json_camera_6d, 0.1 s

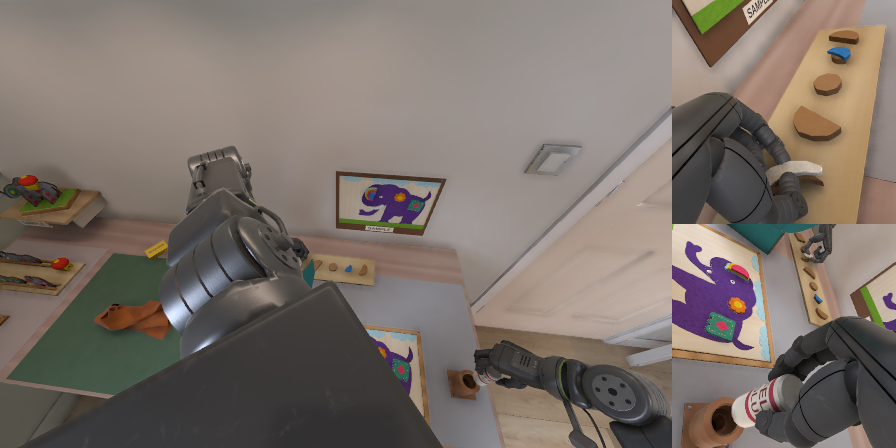R 321 312 510, 0 66 75, -75 -50 43, 22, tips 13 21 104, 20 55 104, 5 56 105, -9 36 47, -18 35 42. L -122 132 847, 23 85 47, -82 43 -38, 2, tips 14 -27 90, 16 -46 92, 5 -36 55, -8 -34 50, -18 -33 46. Base. Head 59 49. Camera 745, 0 -66 -75
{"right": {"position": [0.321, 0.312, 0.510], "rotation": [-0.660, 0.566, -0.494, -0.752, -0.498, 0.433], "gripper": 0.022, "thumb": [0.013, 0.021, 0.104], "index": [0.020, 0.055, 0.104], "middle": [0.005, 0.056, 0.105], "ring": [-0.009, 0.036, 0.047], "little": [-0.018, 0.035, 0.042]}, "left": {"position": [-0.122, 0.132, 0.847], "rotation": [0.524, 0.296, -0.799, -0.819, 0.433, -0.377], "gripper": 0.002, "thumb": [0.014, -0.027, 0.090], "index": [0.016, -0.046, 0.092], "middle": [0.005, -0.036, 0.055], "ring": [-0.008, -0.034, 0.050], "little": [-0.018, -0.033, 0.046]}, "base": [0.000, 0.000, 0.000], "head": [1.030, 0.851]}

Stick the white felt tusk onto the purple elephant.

{"right": {"position": [0.321, 0.312, 0.510], "rotation": [-0.660, 0.566, -0.494, -0.751, -0.497, 0.435], "gripper": 0.007, "thumb": [0.014, 0.030, 0.102], "index": [0.019, 0.050, 0.103], "middle": [0.006, 0.051, 0.104], "ring": [-0.009, 0.036, 0.048], "little": [-0.018, 0.035, 0.043]}, "left": {"position": [-0.122, 0.120, 0.833], "rotation": [0.523, 0.296, -0.800, -0.819, 0.433, -0.375], "gripper": 0.000, "thumb": [0.015, -0.031, 0.088], "index": [0.016, -0.043, 0.089], "middle": [0.005, -0.036, 0.054], "ring": [-0.008, -0.034, 0.050], "little": [-0.018, -0.033, 0.044]}, "base": [0.000, 0.000, 0.000], "head": [1.029, 0.851]}
